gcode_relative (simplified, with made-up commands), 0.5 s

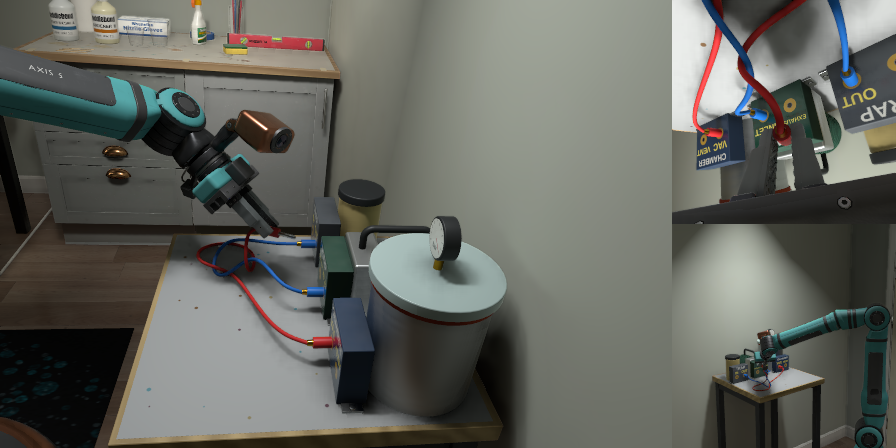R 557 356 107, 74 -16 -66, 20 98 -1, 15. Camera 700 -333 517, -4 87 -49, 99 9 9

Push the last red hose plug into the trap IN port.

G91 G1 X-4.4 Y83.1 Z-41.0 A0.5 B-0.3 C18.1 S0.1
